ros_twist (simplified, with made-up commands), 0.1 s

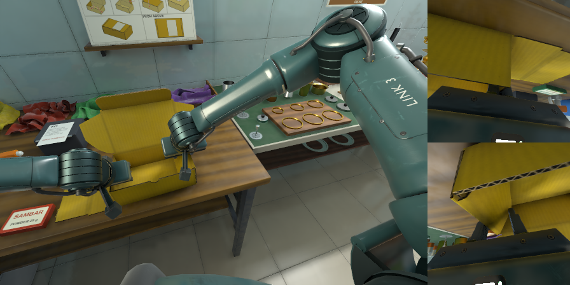R 537 -73 45, 57 0 -82, -1 100 0, 42. L 507 125 27, 58 1 -82, -1 100 0, 2. Base. Camera 109 -27 439, 72 -25 -64, -33 -95 0

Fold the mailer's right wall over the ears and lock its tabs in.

right_twist: {linear: {x: 0.003, y: -0.020, z: -0.049}, angular: {x: -0.47, y: 0.01, z: -0.08}}
right_gripper: {position: 0.042}
left_twist: {linear: {x: 0.000, y: 0.000, z: 0.000}, angular: {x: 0.00, y: 0.00, z: 0.00}}
left_gripper: {position: 0.000}
cmd_vel: {linear: {x: 0.000, y: 0.000}, angular: {z: 0.00}}
